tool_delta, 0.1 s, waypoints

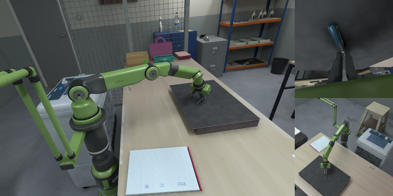R 317 550 889, 34 87 36, -72 0 70, 10. Camera 609, -4 50 86, 100 9 0

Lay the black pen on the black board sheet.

R500499500500500500515
